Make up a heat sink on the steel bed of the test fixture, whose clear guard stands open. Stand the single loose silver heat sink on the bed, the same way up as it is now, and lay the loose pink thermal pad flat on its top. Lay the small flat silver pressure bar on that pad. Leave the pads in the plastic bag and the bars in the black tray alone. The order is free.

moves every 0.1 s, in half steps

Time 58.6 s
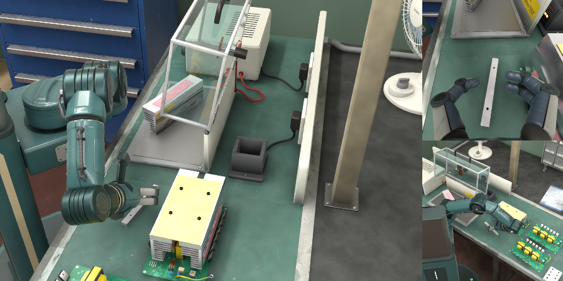C539 R460699451530559575595490470035t500475608i510524609m490524610e439640459

hold
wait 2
R499500503
hold
R498500507
hold
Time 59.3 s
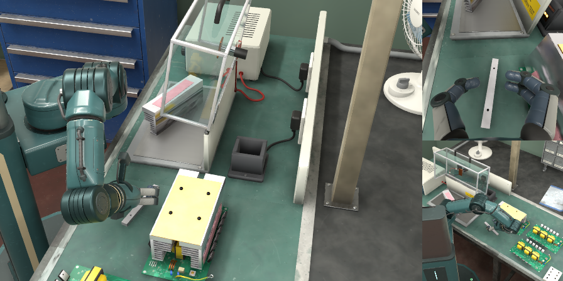C539 R460699451531558575595490469035t500475608i510524609m490524610e439640460

hold
hold
R500510500t500506500i500495500m500495500
R500522500
R499530503i500495500m500495500
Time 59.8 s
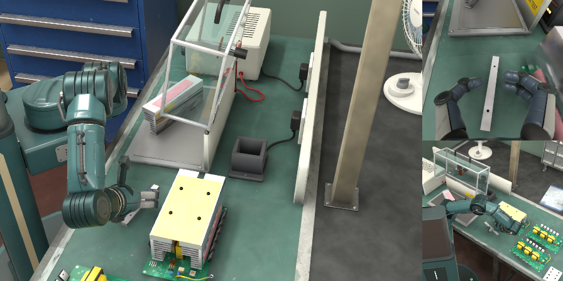C539 R460702451531558575595490469026t500480608i510520609m490520610e439641459

R499532503t500503498i500497498m500497498
R499526503t500499500i500498500m500499500
R500518500t500501499i500496499m500496499
R500510500t500507497i500492497m500492497
Rt500501500i500499500m500499500
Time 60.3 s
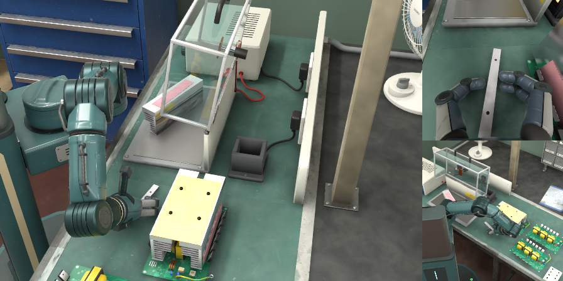C539 R461708451531558575595490469016t500484606i510514607m490515608e439644457

Ri500503501m500502501
R499500503m500504502
Rt500502501i500497501m500498502
Rt500505501m500497502
Rt500506500
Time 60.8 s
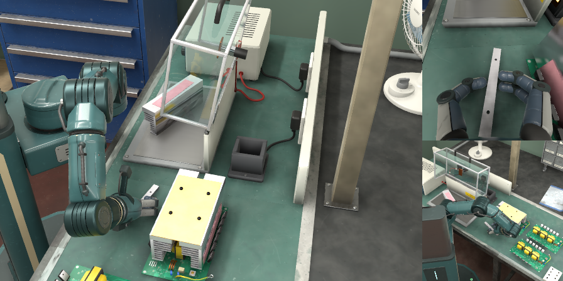C539 R460708451531558575595490469014t500485608i510514609m490515608e439644457

Ri500495500m500496501
Rt500503500i500495500m500496501
Rt500503500i500495500m500495500
Rt500498500i500495500
Ri500495500m500495500
